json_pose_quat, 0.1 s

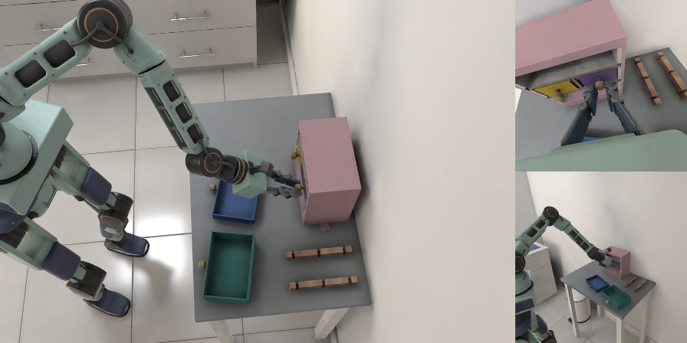R 687 174 918, 69 27 -67, 37 -93 0, 19. Base. Camera 759 -351 2073, -13 42 -90, 96 28 -1
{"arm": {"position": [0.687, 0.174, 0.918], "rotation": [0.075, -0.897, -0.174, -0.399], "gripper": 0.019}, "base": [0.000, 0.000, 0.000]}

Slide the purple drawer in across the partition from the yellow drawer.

{"arm": {"position": [0.690, 0.176, 0.918], "rotation": [0.076, -0.896, -0.174, -0.402], "gripper": 0.011}}
